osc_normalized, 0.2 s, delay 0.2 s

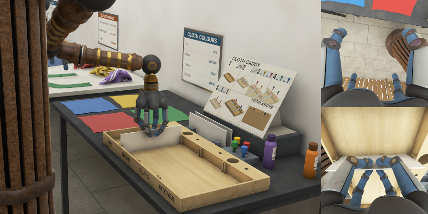R 508 -162 903, -1 -6 -100, 26 -96 5, 22, tips 0 -21 178, 20 -1 178, 0 21 178, -21 0 178. L 465 426 1109, 0 0 -100, 42 -91 0, 195, tips 0 110 179, 110 0 179, 0 -110 179, -110 0 179. Base. Camera -902 -1104 1521, 81 52 -29, 55 -84 3

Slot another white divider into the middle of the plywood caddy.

[0.032, -0.016, 0.123, -0.013, 0.009, 0.049, 0.75, 0.000, 0.000, 0.000, 0.000, 0.000, 0.000, 0.000, 0.000, 0.000, 0.000, 0.000, 0.000, 0.000, 0.000, 0.000, 0.000, 0.000, 0.000, -1.00, 0.000, 0.000, 0.000, 0.000, 0.000, 0.000, 0.000, 0.000, 0.000, 0.000, 0.000, 0.000, 0.000, 0.000, 0.000]
